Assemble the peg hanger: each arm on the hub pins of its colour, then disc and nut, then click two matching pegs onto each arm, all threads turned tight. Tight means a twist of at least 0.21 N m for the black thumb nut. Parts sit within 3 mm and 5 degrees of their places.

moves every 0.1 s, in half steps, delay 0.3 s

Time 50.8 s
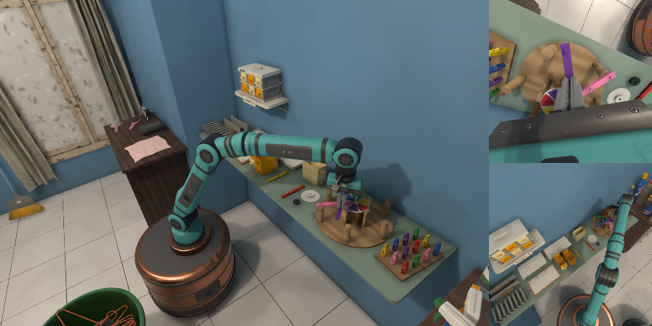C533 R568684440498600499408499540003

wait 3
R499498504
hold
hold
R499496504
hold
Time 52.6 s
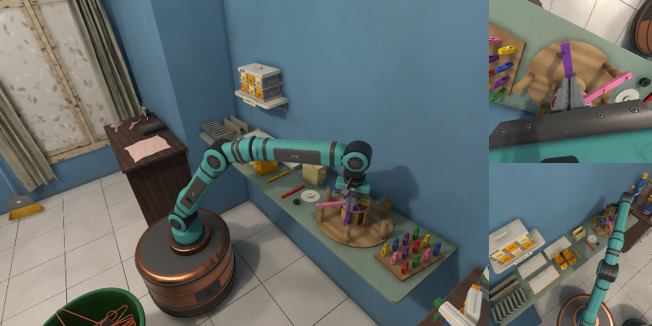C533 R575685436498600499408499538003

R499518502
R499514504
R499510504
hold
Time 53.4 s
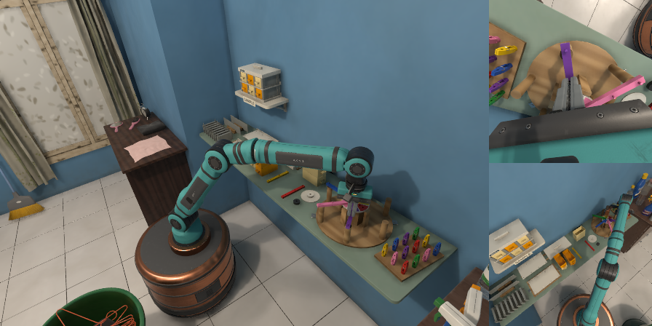C533 R577690435498600499407499538003

hold
hold
hold
hold
hold
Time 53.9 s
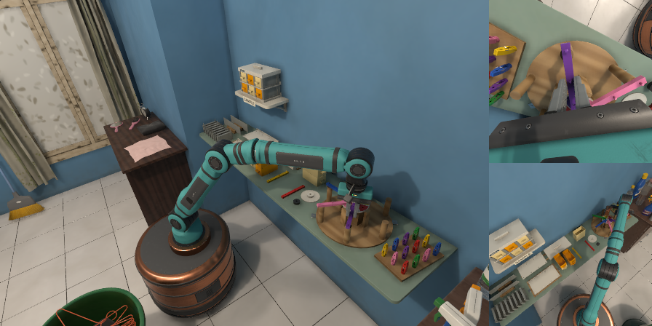C533 R577691435498600499407499538014

R497492503
R497486503
R497474503
R494462508
R476454537500504500500
R451452571500508500503
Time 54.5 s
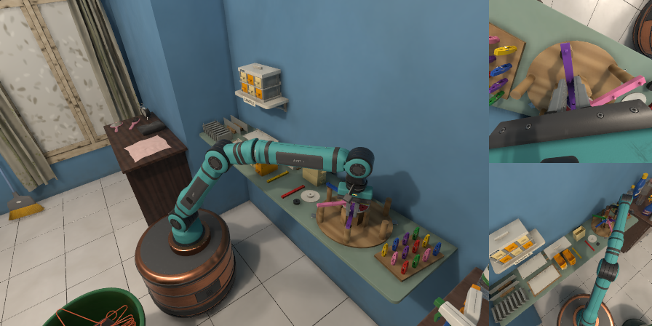C533 R577690435498600499407499538014

R426468605498512499500
R415488622498516499504
R412510629500520500500
R412518629500524500503
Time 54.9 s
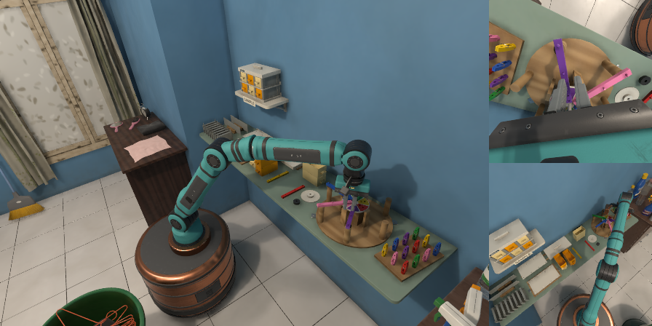C533 R574684440498600499408499540017

R410522628501526498500
R410520628501526498504
R410520628501528498500
R412520629503528500504
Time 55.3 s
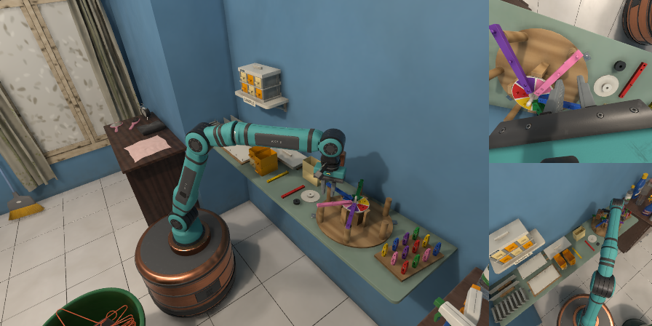C533 R559684461498600499413499550024

R410520628501530498500
R410520628501528498503
R410520628501528498500
R410522628503526500500
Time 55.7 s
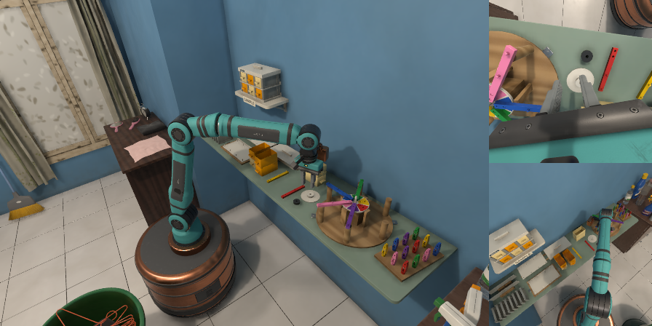C533 R543689484499600499423500564032

R411524626503526500500
R411530624502522501505
R419548614500520500500
R430566597500516500500
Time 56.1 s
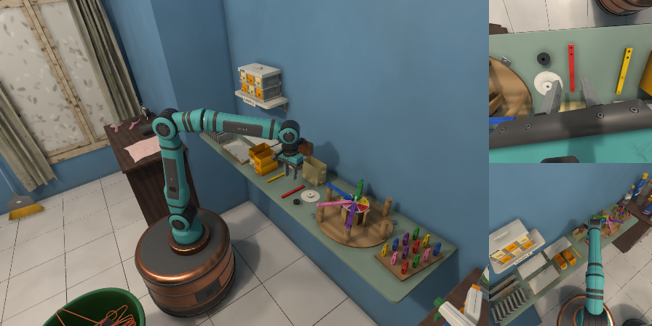C533 R528693506500600499435500576035

R452572566501512498500
R473564537
R489546514
R495528506
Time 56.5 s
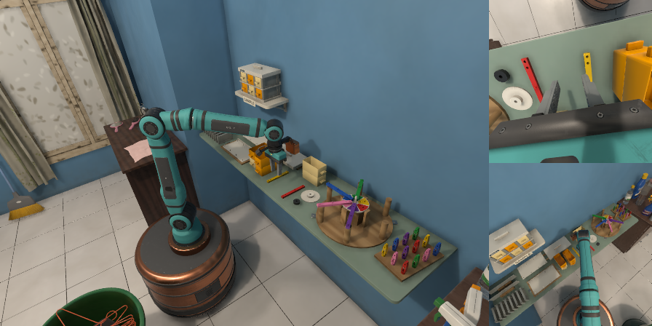C533 R513701526500600499446501584040

hold
R497502500
hold
hold
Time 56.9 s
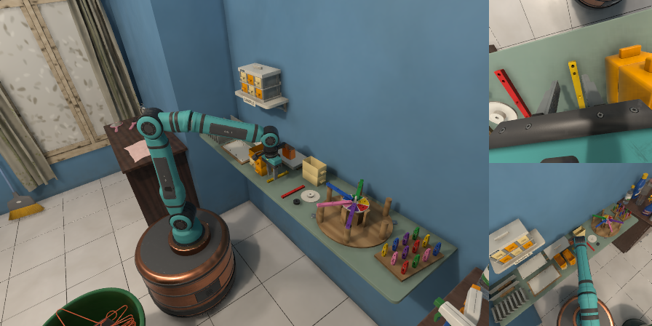C533 R510710531500600499448500585040

hold
hold
R500498497
hold
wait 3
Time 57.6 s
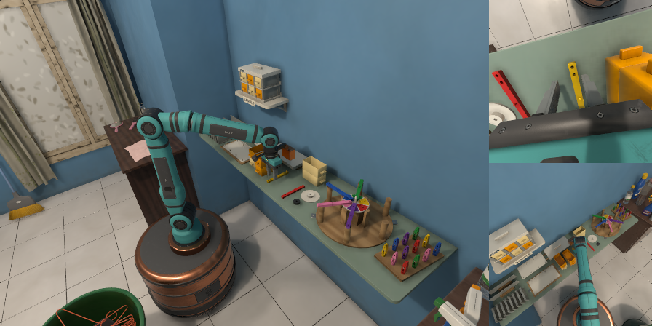C533 R510711531500600500448500585040

R497504500
R497512500
R498522499
R498526499
R498522499
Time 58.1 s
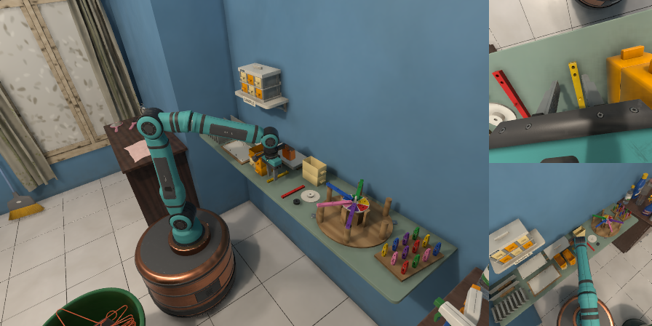C533 R510711531500600500448500585040

R497516500
R497508500
hold
hold
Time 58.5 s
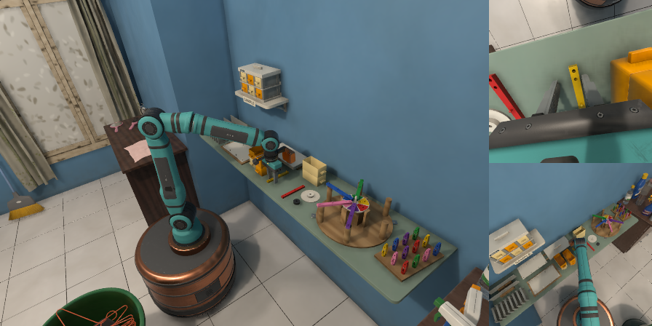C533 R510716531500600500448500585040

R498496499500500500488
hold
hold
hold
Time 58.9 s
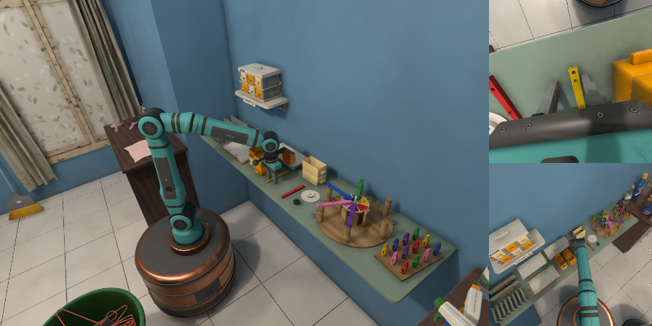C533 R510717531500600500448500585037

R499498502500500500494
hold
R497498500500500500496
hold
R498498499500500500496
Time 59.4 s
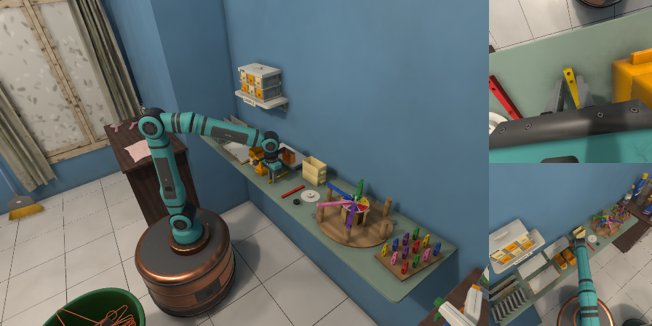C533 R510717531500600500448500585022

hold
hold
hold
R497498500500500500486
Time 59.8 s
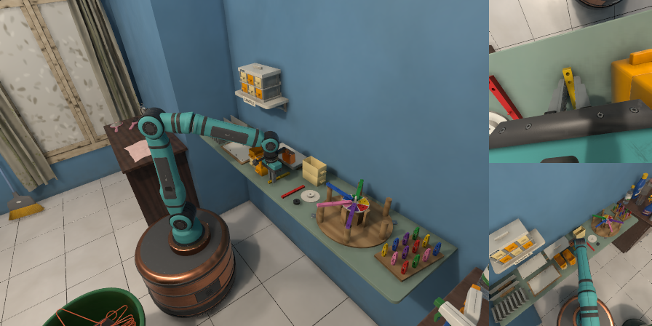C533 R510717531500600500448500585014

hold
hold
hold
R497494500
